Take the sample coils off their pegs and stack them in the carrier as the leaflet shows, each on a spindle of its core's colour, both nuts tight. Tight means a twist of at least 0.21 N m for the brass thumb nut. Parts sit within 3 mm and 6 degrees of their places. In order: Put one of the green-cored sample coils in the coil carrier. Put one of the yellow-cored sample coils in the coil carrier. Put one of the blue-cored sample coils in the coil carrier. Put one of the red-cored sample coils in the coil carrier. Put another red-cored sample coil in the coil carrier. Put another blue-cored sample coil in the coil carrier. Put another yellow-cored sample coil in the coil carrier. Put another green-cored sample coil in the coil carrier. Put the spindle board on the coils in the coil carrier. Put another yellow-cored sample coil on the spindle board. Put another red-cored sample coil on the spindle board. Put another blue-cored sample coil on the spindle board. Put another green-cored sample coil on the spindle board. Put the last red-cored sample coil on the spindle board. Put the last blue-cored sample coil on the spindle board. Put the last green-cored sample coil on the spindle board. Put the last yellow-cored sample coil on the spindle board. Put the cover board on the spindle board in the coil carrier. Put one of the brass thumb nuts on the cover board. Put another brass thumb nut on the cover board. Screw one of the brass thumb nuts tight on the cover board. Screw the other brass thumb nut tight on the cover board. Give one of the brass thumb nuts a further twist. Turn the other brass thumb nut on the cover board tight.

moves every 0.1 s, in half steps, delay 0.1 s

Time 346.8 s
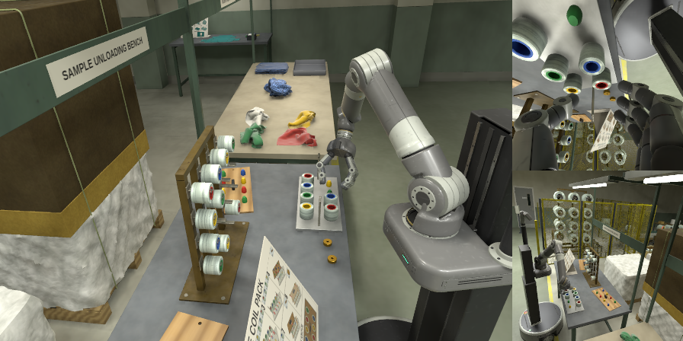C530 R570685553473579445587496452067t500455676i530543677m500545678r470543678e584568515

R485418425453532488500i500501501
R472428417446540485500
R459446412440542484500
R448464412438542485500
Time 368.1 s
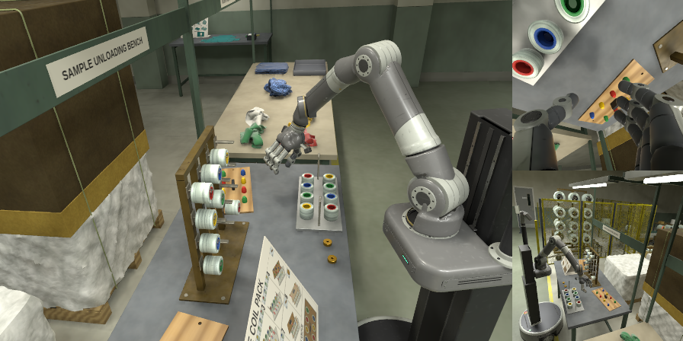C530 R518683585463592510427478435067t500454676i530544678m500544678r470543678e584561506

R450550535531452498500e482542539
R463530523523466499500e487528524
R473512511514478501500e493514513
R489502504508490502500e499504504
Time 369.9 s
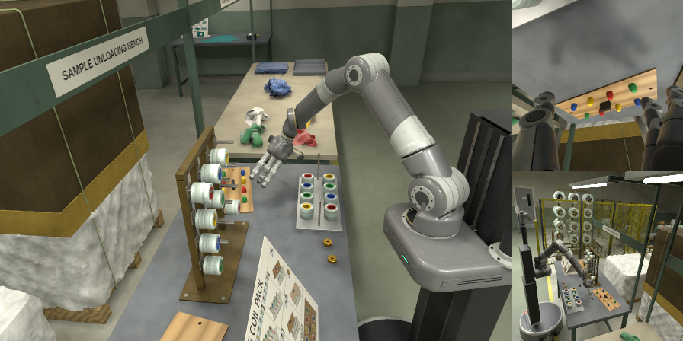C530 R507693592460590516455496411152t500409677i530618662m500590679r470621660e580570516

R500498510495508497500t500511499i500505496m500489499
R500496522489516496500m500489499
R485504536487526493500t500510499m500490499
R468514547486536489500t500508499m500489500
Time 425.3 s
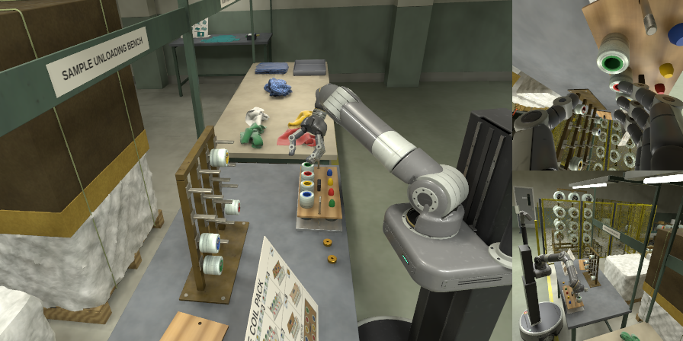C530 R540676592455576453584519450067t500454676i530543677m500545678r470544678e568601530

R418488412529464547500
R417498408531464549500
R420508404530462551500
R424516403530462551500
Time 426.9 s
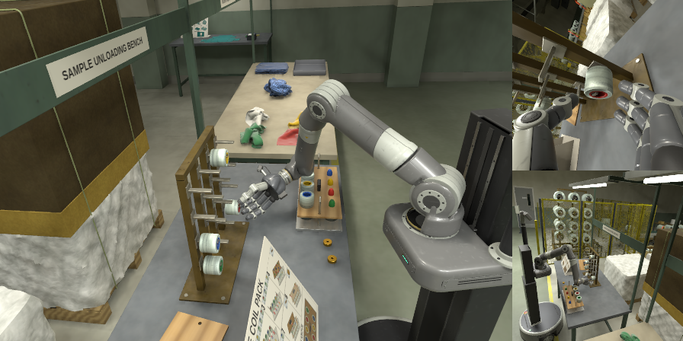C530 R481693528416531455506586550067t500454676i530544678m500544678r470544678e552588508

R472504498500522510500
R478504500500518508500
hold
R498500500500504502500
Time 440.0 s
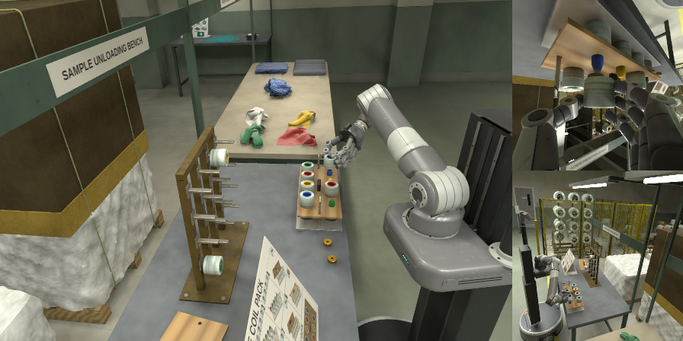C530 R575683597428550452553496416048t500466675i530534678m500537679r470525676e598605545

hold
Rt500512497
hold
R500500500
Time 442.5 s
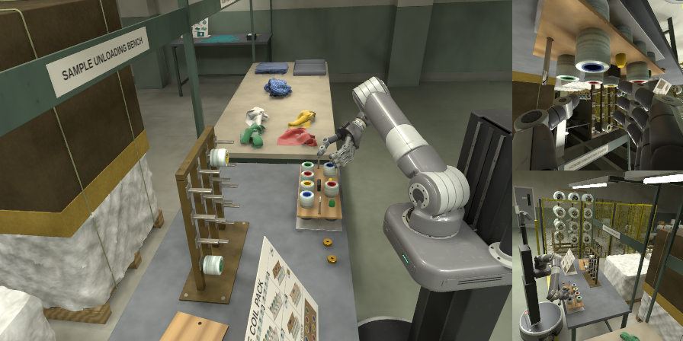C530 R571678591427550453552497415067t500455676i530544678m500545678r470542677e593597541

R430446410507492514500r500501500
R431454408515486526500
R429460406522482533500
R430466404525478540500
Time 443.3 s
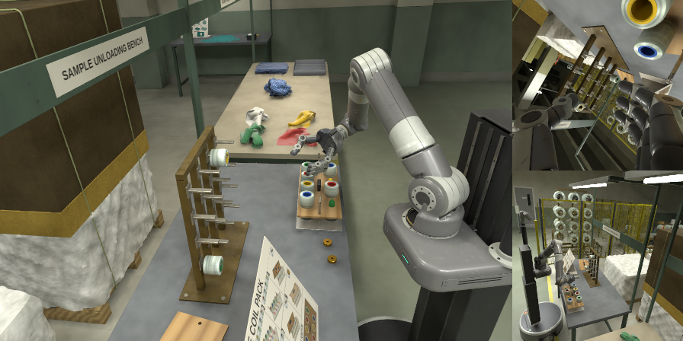C530 R540659551420531449560545434067t500454676i530544678m500544678r470544678e583569516

R427496397534474554500
R429502398534474554500
R429508398534474554500
R431516398532476551500
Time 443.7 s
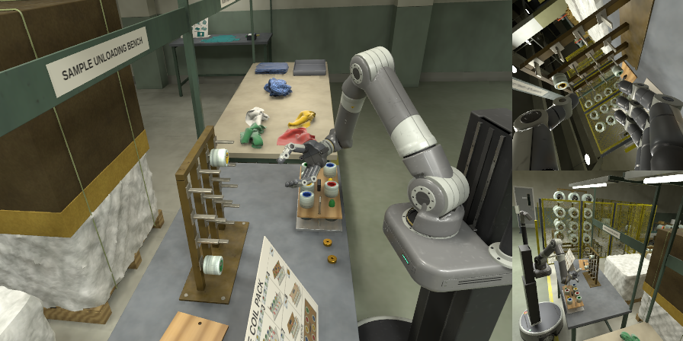C530 R521658525422512438541584465067t500454676i530544678m500544678r470544678e583567514

R431522398531478547500
R431528396528480542500
R433534399525482538500
R436540401521486529500
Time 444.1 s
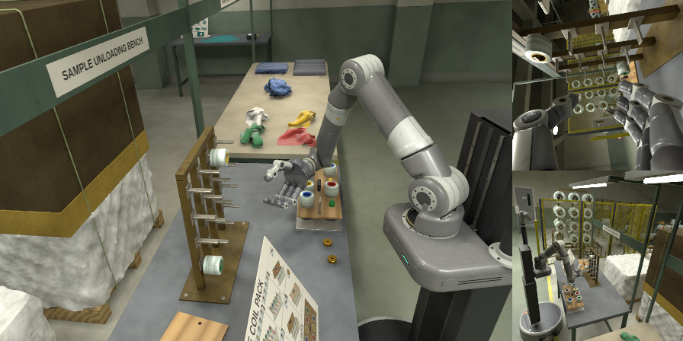C530 R506663502431502427512599491067t500454676i530544678m500544678r470544678e576572515

R438546402514492521500
R440554402
R444560405504500503500
R445566407
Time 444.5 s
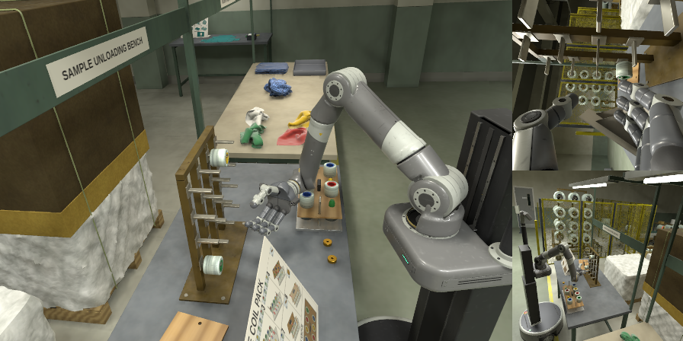C530 R493673481436499423500600499067t500454676i530544678m500544678r470544678e564580513

R449572410
R454574417
R457570428500502498500
R462552445500506498500
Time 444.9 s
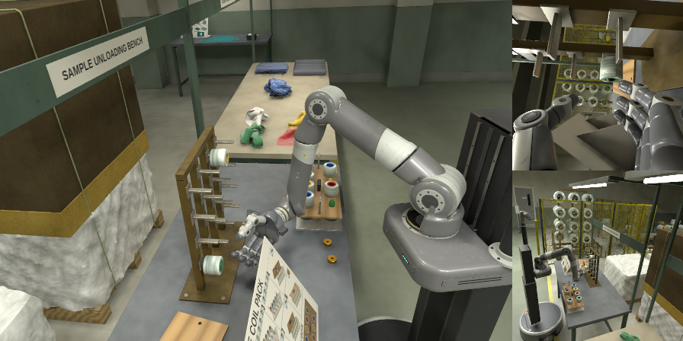C530 R482688462436499423499600500067t500454676i530544678m500544678r470544678e550591509

R463532462500514498500
R462514476502524498500
R460506486502532498500
R461500492500534498500
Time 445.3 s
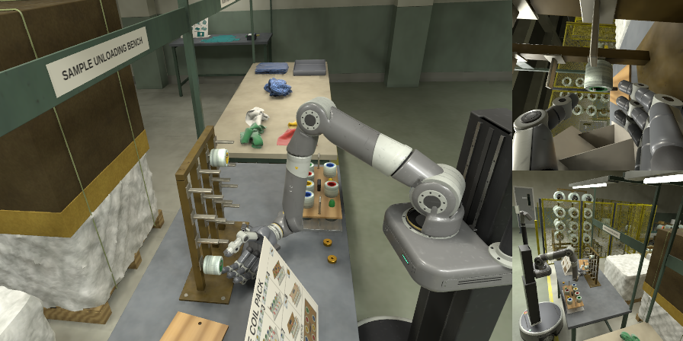C530 R473694455427500431499600500067t500454676i530544678m500544678r470544678e543598504

R464500495500530500500
R470500496500524500500
R478502500500520498500
R487500502
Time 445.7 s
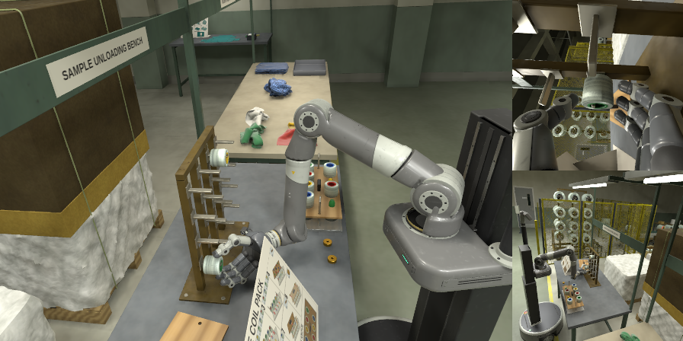C530 R466694454415500447500600500067t500454676i530544678m500544678r470544678e541598500

R498500500500504500500
R500500500
hold
Rt500504500i500496500m500496500r500496500
Rt500512500i500488500m500488500r500488500
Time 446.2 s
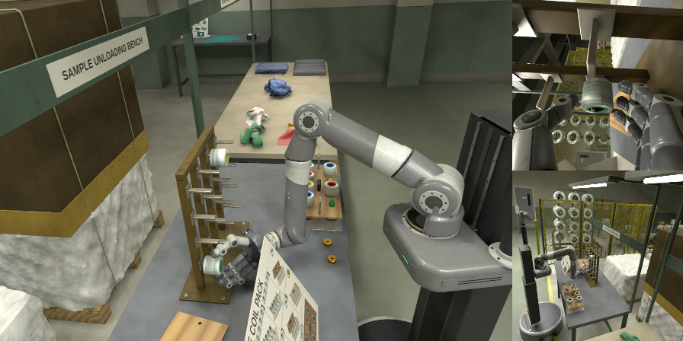C530 R465695454413500450500600500067t500454676i530544678m500544678r470544678e540598499

R500498500i500488500m500488500
Rt500501500i500499500m500499500r500499500
R500498500t500505499i500499499m500498499r500500499
R500496500t500514496i500495498m500492498r500496498
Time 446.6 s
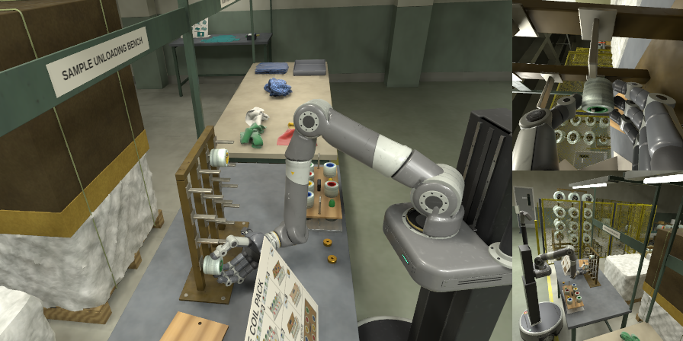C530 R465694454413500450500600500053t500461676i530534678m500538679r470534678e540597499

Rt500522494i500489497m500487497r500490498
R506494501500496500500m500486497
R514492501500490500500t500521494i500491498m500481496r500491499
R522492504500482500500i500491498m500479496
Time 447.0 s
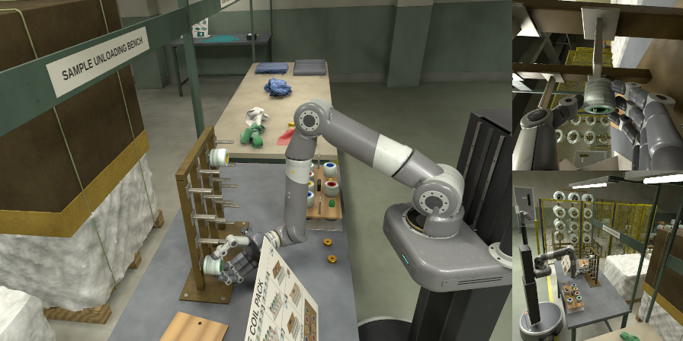C530 R465694454414500450500600500050t500466675i530531677m500539678r470530676e541596499

R529496506500476500500
R537498508500470502500t500519495
R543498511500466500500
R545498519498470498500t500518495i500493499m500480496r500494499
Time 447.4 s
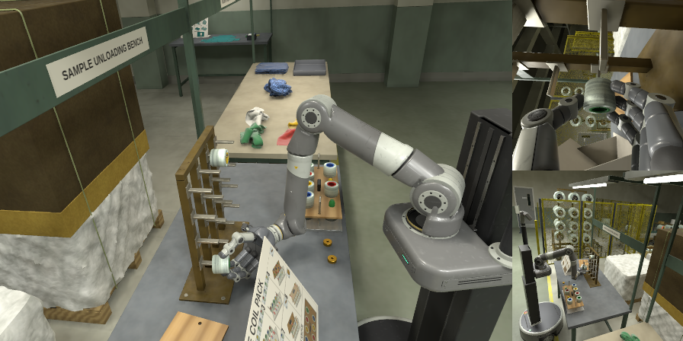C530 R471693454422500438500600500050t500466675i530530677m500539678r470529677e543596503

R547492528497476495500t500518495m500481496r500495499
R557476542495482487500t500517495
R567460554490488478500i500494499
R576448567490490471500
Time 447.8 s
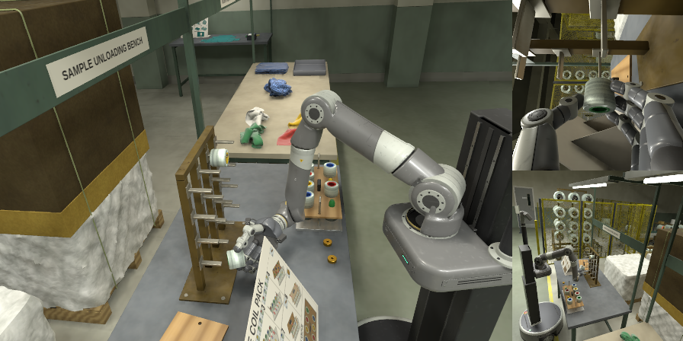C530 R483690460437502422506600498050t500466675i530530677m500539678r470529677e548592507

R579438575491490465500t500516496m500482497r500496499
R578436579493492462500
R578440579493494462500t500515496
R579442581494496458500m500482496
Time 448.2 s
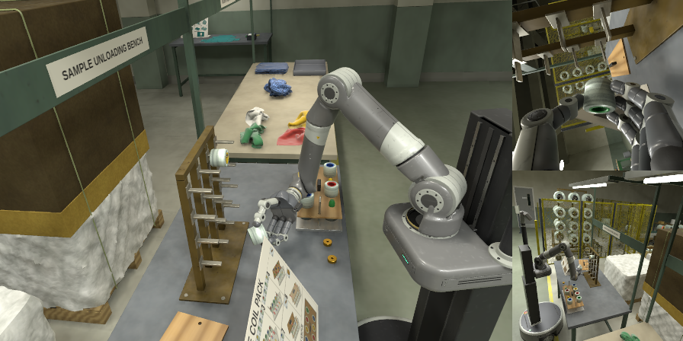C530 R500678476443513419532595493050t500466675i530530677m500539679r470529677e561576506

R581446584495498454500
R583452584497502453500
R582458586500506449500
R582466586503510445500
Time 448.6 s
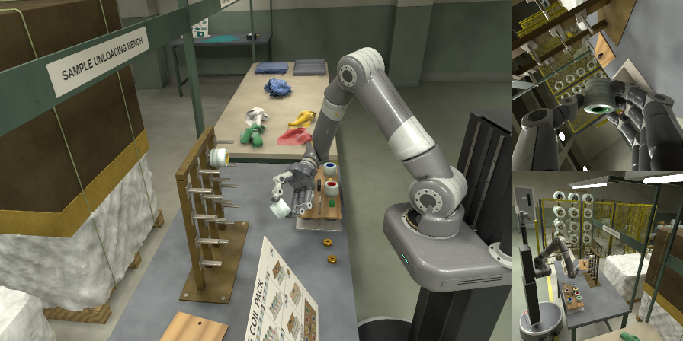C530 R519667494450529418562578490050t500466675i530530677m500539679r470529677e573563502

R584474587503514444500
R586486587506518442500
R586498589508522440500
R584512587510528439500
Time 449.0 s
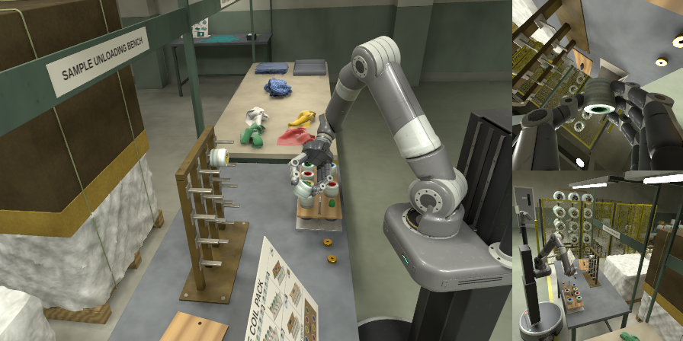C530 R536662511457548424585551484050t500466675i530530677m500539679r470529677e580557497

R583530582512532441500
R577548575513532447500
R566560567513530456500
R551566551510520471500
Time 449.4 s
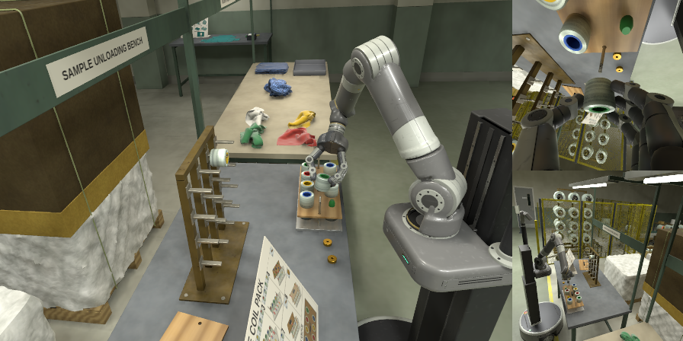C530 R557669531469572438592508463050t500466675i530530677m500539679r470529677e578558497

R536564534505510485500
R520556520t500514497i500495499m500483496
R509542508
R502522500
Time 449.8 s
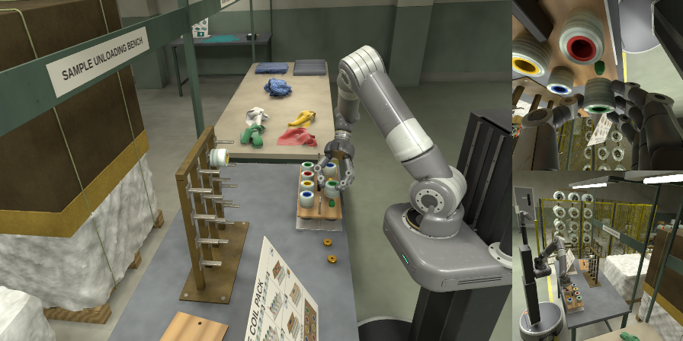C530 R565682539473578443589497454050t500465675i530530677m500539679r470529677e572565503

hold
Ri500496499r500497499
hold
R500502500
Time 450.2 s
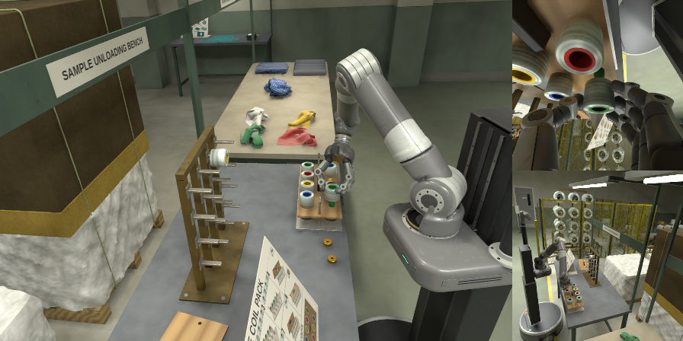C530 R566685540474578444589497454050t500465676i530529677m500538678r470529677e571567505

R502512500
R502524500499502504500
R502528500
R502528500
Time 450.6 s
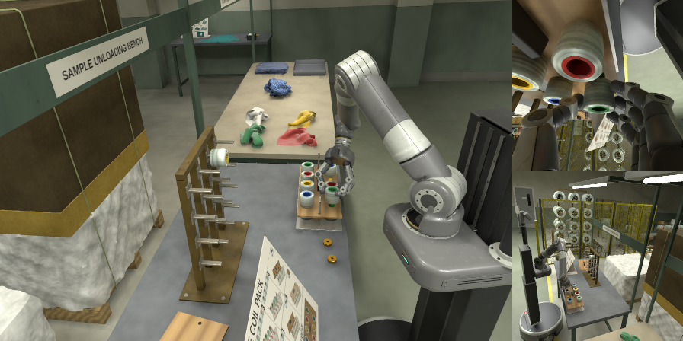C530 R566689540472578444588498453050t500465676i530529677m500538678r470529677e570568506

R500526500
R500522500
R500510500
hold
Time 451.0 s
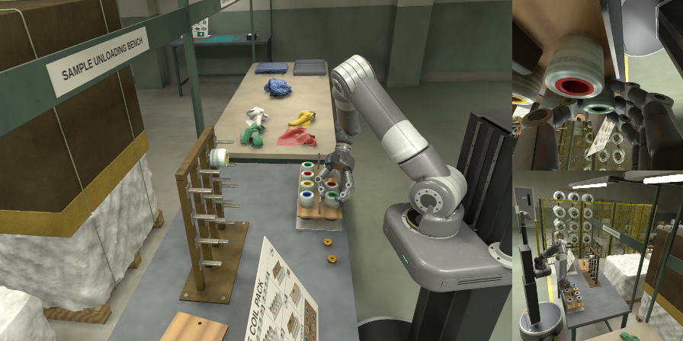C530 R566694540472578444588498453050t500465676i530529677m500538678r470529677e569572509

hold
hold
hold
R500502500t500507499i500498500m500492499r500498500
Rt500501500i500499500m500499500r500500501
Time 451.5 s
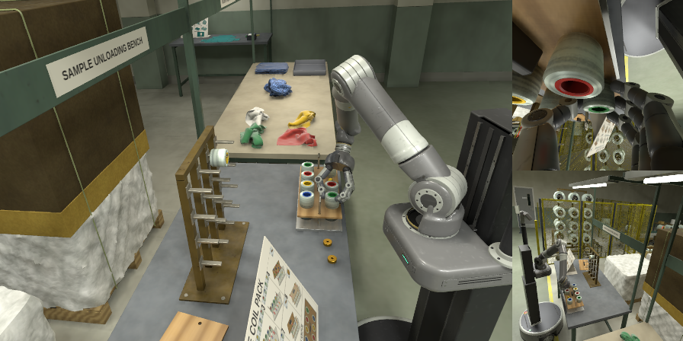C530 R566694540472578444588498453050t500465676i530529677m500538678r470529677e569572509

Rt500499500i500502500m500501500r500502500
R500498500t500497500i500503500m500503500r500503500
R502482498t500496500i500504500m500503500r500504499
R502460498t500492500i500511501m500507500r500511500
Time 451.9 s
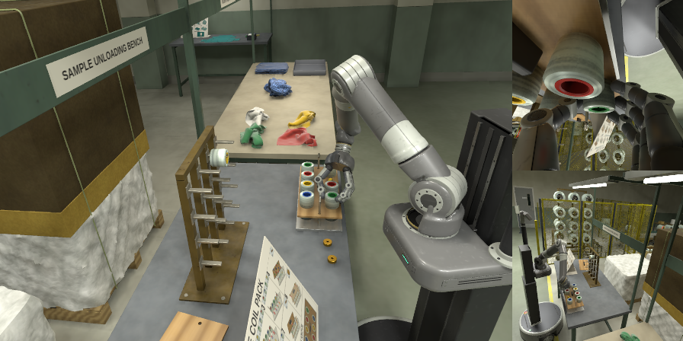C530 R566694540472578444588498453054t500463676i530531677m500541679r470531677e569572509

R499432496501496504500t500491500i500512501r500511501
R489412494502492511500t500494500m500502500r500509501
R461404482503488525500m500499500
R433408470505480538500m500498499r500502500
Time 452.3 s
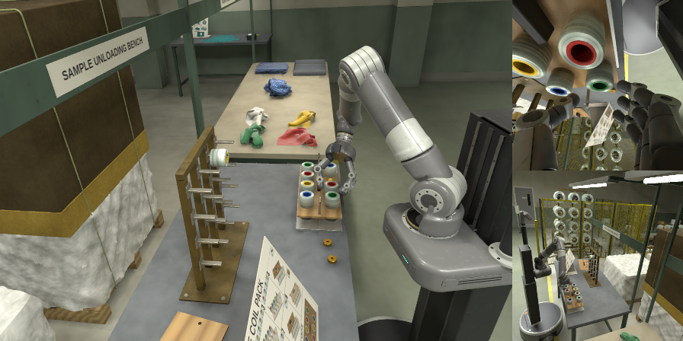C530 R566683539471578444589501455067t500456676i530541678m500546679r470541678e574563503

R412422460507476546500
R403434454508474551500r500501500
R400442449511474555500
R399446445512476560500
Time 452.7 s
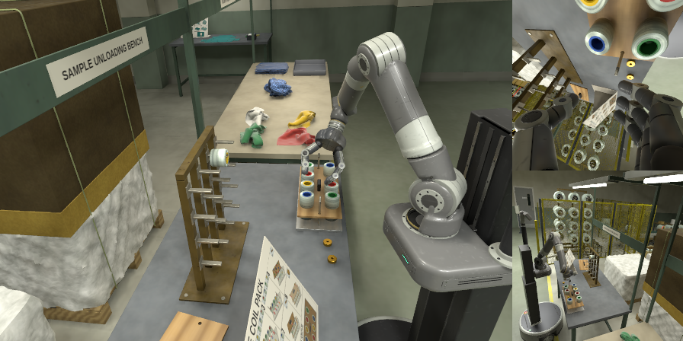C530 R547663531456569443590534472066t500454676i530544678m500544678r470543678e582554493

R402446441516478560500
R404444440518480563500
R406440438520482563500
R408438439522484564500
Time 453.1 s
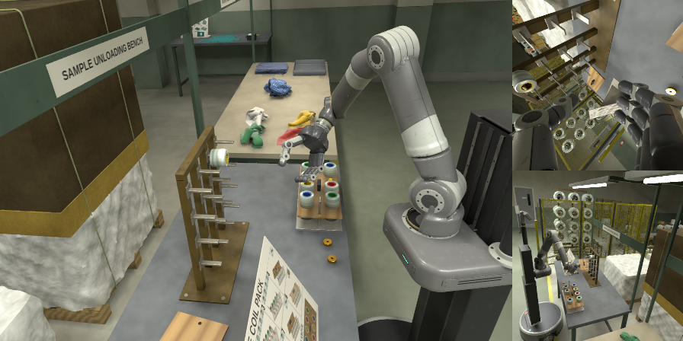C530 R525650518439553441568573494067t500454676i530544678m500544678r470544678e587549487

R408436440524486564500
R407436444522490562500
R401442455521494555500
R396452469519498549500
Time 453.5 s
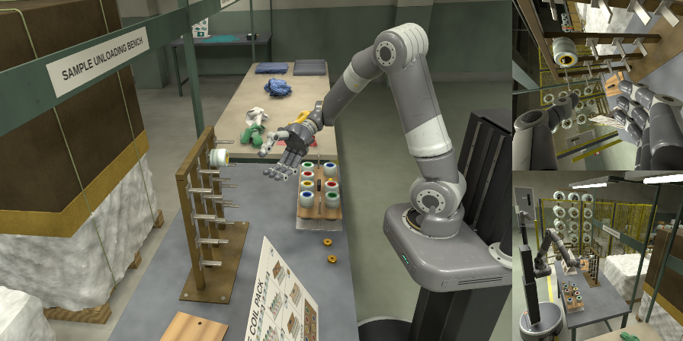C530 R504635505426532441528595516067t500454676i530544678m500544678r470544678e589547482

R403472486512500531500
R414490501505500515500
R429498508
R441500508
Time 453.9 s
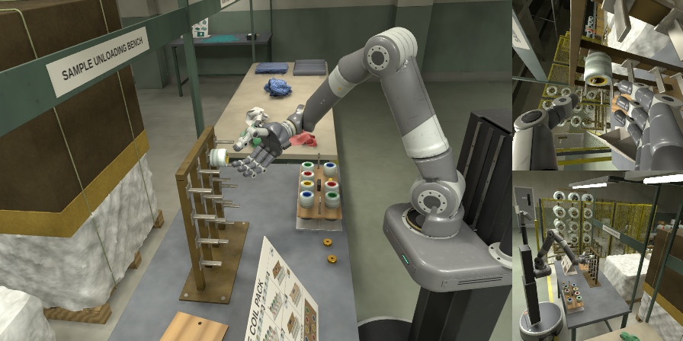C530 R483628502421519441504596526067t500454676i530544678m500544678r470544678e582550483

R456500507
R466502505
R481502504
hold
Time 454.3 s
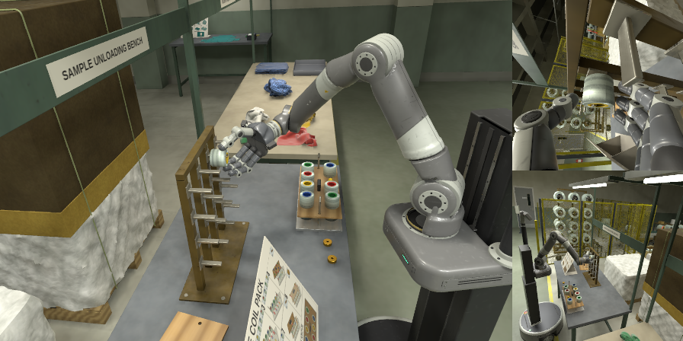C530 R472628503421518442503596526067t500454676i530544678m500544678r470544678e576553484

hold
hold
hold
hold
Rt500508500i500491500m500492500r500492500
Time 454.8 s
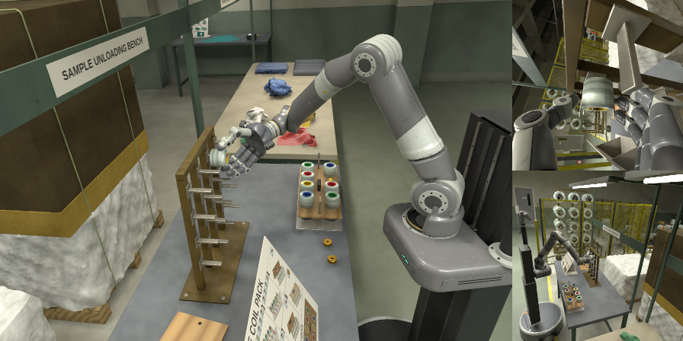C530 R472628504421518442503597526067t500454676i530544678m500544678r470544678e576553485

R500498500t500512500i500488500m500488500r500488500
Rt500512500i500488500m500488500r500488500
R500496500t500503500i500498500m500499500r500499500
Rt500508498i500498499m500496499r500498499
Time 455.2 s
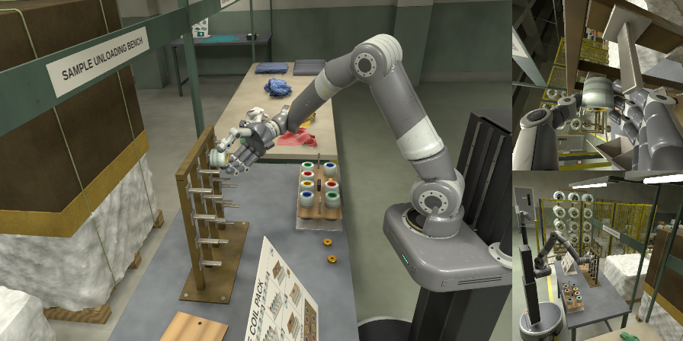C530 R472628504421518442504597526050t500463676i530533678m500537678r470533678e576553484

R502496498t500516495i500494498m500491498r500495498
R509494498t500519494i500491497m500487497r500492498
R519490498m500486497
R535492497t500518495i500488497m500482496r500493499
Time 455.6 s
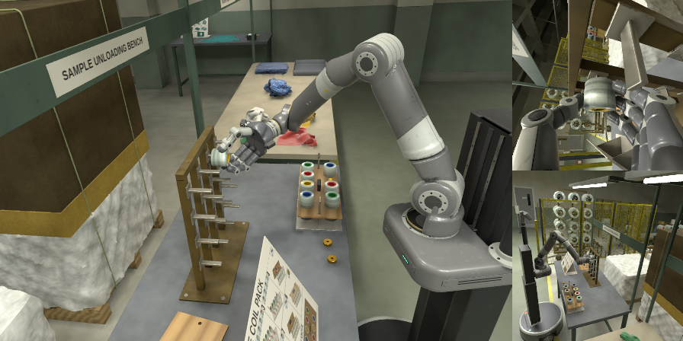C530 R473627503421519442504596526048t500467675i530533678m500538678r470530677e577553484

R550496496t500517495
R562502496i500489498
R569508502498500498500t500516496r500496500
R577526522496502491500i500490498m500483497
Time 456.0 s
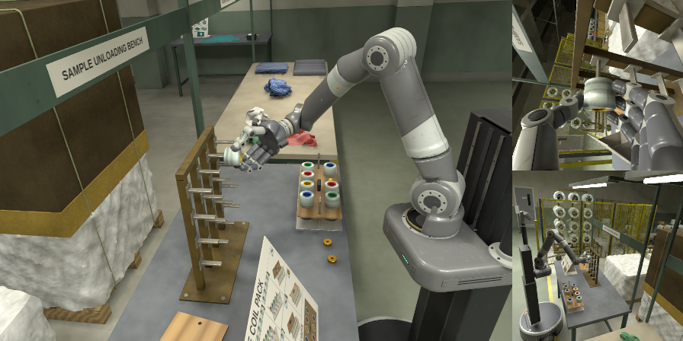C530 R483626502420519443504596526048t500467675i530532677m500538678r470528677e583549482

R581542545493504484500t500515496
R583552562487508473500i500491498m500484497r500497499
R588556571483510464500t500515496
R589558575482512460500t500514496i500492498m500485496r500498499
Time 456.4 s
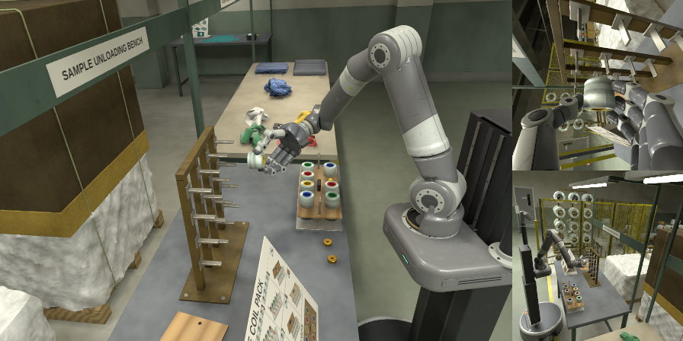C530 R503636513421527445520596518048t500466675i530532678m500538679r470528677e587549485

R588556579480512457500t500514497m500485497
R586554581481512455500t500513497
R586554581481514455500
R586554581479514455500
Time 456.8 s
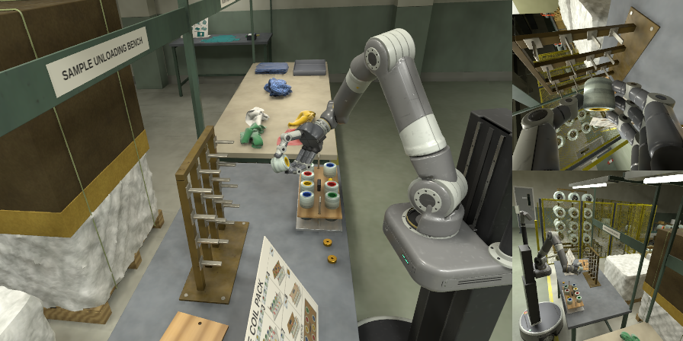C530 R522649530427543448551586500048t500466675i530532678m500538678r470528677e587552493

R587554585479514453500
R584552587479514453500
R582550586479514453500
R582550588479514451500
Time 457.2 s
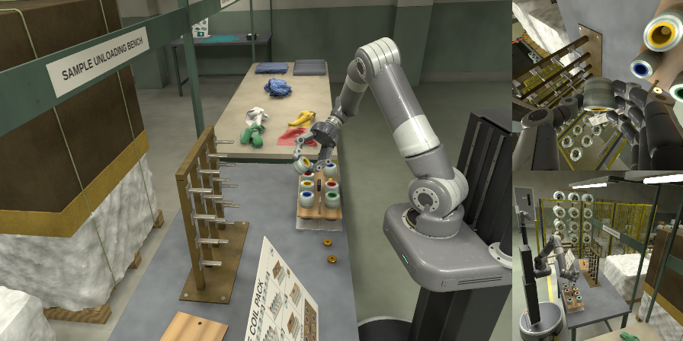C530 R542660548438558447575563480048t500466675i530532678m500538678r470528677e583559504

R582552588479516451500
R582554588477516451500
R578556587477516451500
R568558579479516451500
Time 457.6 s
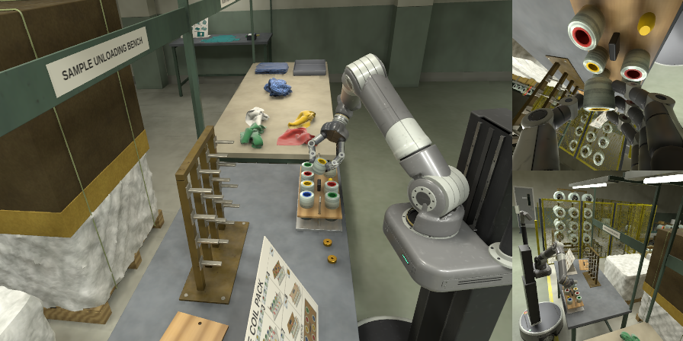C530 R558670564453567442588532465048t500466675i530532678m500538678r470528677e580574520

R554558564482514458500
R533550539490508471500
R515540517495504487500
R504522503499502494500
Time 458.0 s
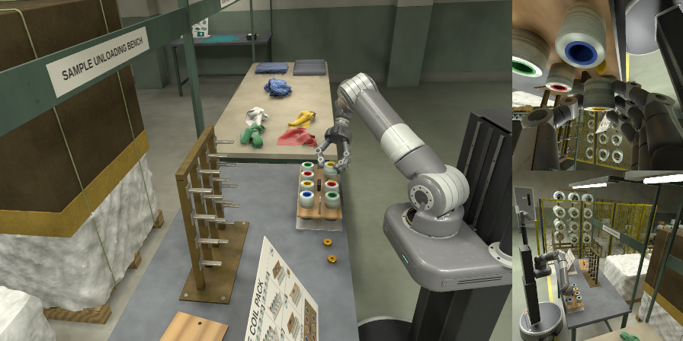C530 R571683578468570436589498454048t500466675i530532678m500537678r470528677e580591533

R502508500
R500500500
hold
R500502500
R500512500
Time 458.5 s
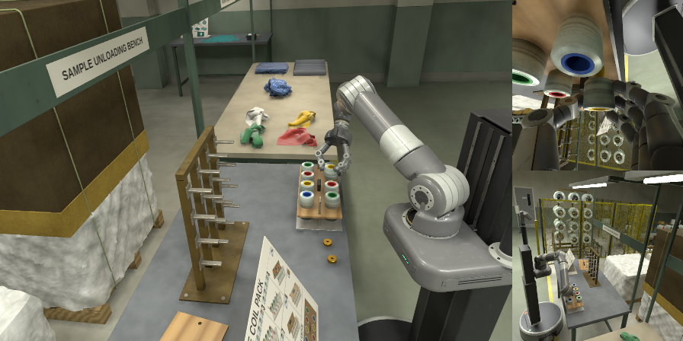C530 R571685578469571436588496453048t500466675i530532678m500537678r470528677e580594534

R502522500
R502528500
R502530500
R500526500500500502500
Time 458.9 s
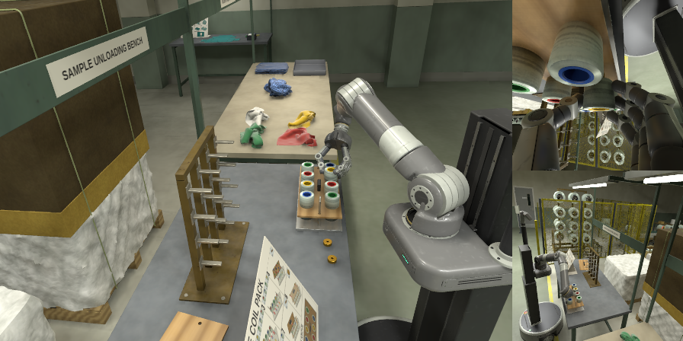C530 R571690578469571436588496453048t500466675i530532678m500537678r470528677e579596535

R500520498t500513497i500493499
R500512498
R500502500
hold
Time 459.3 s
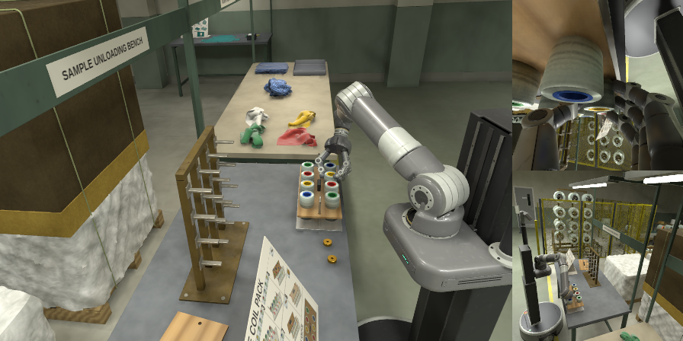C530 R571694578469570436588497453048t500466675i530532678m500537678r470528677e579599536

hold
Rt500510498i500495499m500489498r500499500
R500500500t500503500i500498500m500496500
R500502500t500499500i500501500m500501500r500501500
Rt500498500i500502500m500502500r500502500
Rt500497500i500504500m500503500r500504500
Rt500496500i500505500m500504500r500505500
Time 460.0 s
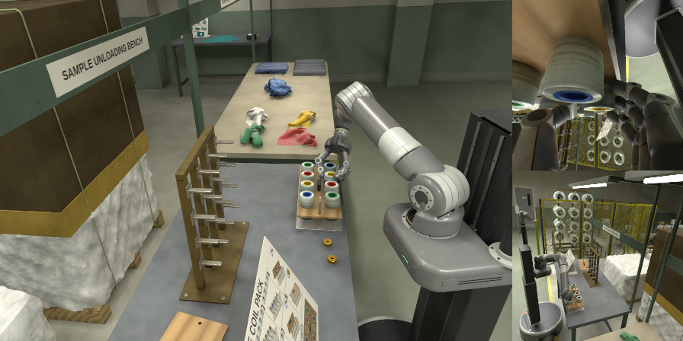C530 R571694578469570436588497453053t500463676i530533678m500540679r470529677e579599536

Rt500491500i500513500m500508500r500515501
Ri500513500m500505499r500512501
Ri500507500m500501499
hold
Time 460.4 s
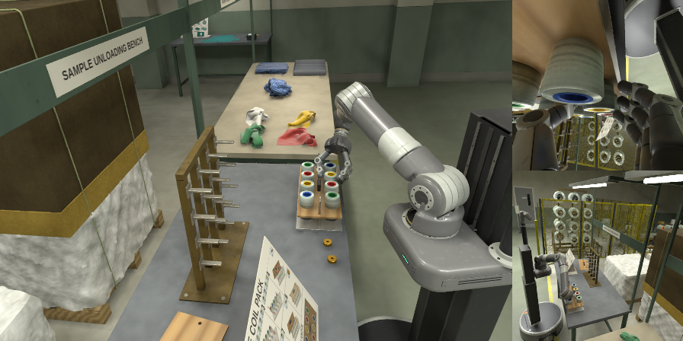C530 R571695578469570436588497453066t500456676i530544678m500546678r470542678e579599536

Ri500499500
R500498500r500501500
R500494498
R500478498
R500462498
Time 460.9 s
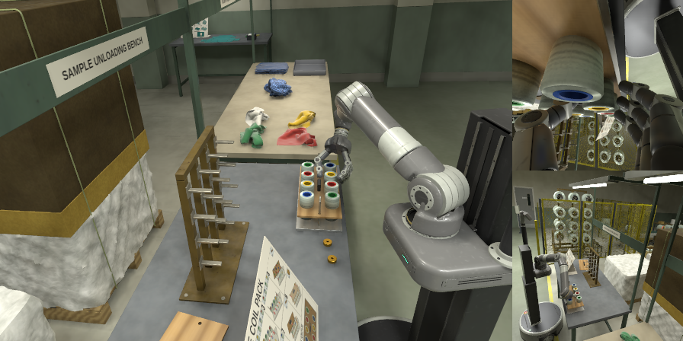C530 R571693578469570436588497453067t500454676i530544678m500544678r470544678e579599536

R496446491499504496500
R486438479499510494500
R460448455498518489500
R437466430497528483500
